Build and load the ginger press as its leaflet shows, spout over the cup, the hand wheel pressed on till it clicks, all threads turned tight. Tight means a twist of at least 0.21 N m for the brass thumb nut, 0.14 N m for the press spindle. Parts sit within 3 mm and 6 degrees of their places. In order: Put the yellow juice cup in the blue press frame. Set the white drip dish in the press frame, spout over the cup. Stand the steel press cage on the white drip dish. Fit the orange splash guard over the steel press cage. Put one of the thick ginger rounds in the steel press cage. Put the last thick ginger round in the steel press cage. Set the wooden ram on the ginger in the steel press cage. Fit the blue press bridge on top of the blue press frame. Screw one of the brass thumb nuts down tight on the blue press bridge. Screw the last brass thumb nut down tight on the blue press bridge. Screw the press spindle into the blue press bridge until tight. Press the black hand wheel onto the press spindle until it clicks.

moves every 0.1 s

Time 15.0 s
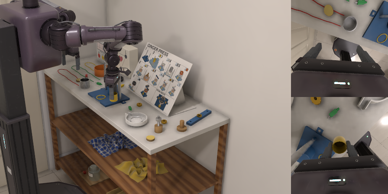C527 R454746744500600500482500402041e482640685 L390729806500600500577500436110e329628832

R478478538499471500500e489485543
R476484540500471500500e486490543
R475491539501473500500e483494542
R474505534501476500500e480502542
R475518528501479500500
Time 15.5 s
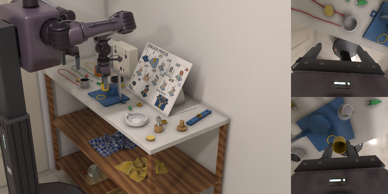C527 R441743766500600500533500406041e474635708 L390729807500600500577500436110e329628832

R478523520501484500500
R483521513501489500500
R491512506
R498503501500499500500
hold
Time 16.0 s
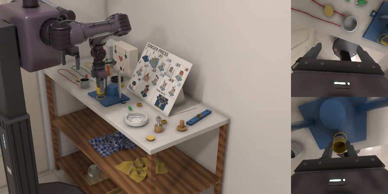C527 R435750771500600500546500411041e468641718 L390729807500600500577500436110e329628832

L500499498
hold
hold
R500505498
R500511497
R500512497
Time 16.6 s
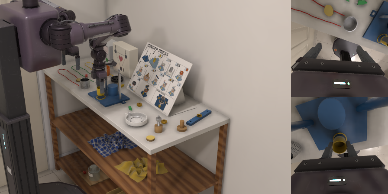C527 R435752771500600500545500411041e468642718 L390729806500600500577500436110e329628832

R500511498
R500509498
R500507498
hold
hold
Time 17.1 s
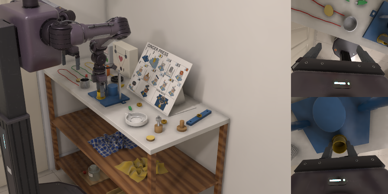C527 R435757771500600500545500411041e467645718 L390729806500600500577500436110e329628832

hold
R499500499500500500514
hold
hold
hold
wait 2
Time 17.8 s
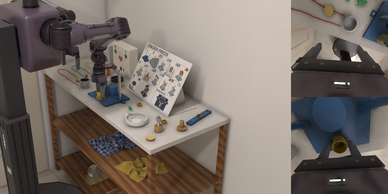C527 R435757771500600500545500411055e467645718 L390729806500600500577500436110e329628832

R500492498
R500480498
R505472493500500500495
R512470484500501500500e513478482
R520474474500503500500e516479474
